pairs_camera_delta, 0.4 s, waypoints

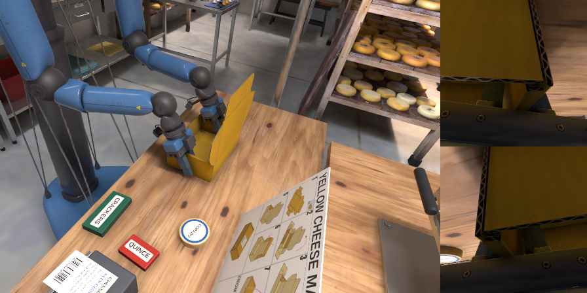R -94 71 875, 30 85 44, 43 -53 73, 26. L 7 -59 1051, 34 79 51, 44 -61 66, 26. Base. Camera 643, 13 -76 -63

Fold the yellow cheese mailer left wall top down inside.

R: position x=-7 y=-34 z=-21 rotation rx=-0.3 ry=+0.2 rz=-0.6 | L: position x=+0 y=-2 z=-7 rotation rx=-4.3 ry=-1.6 rz=+0.6 | base forward=+0 left=+0 turn_left=+0.0
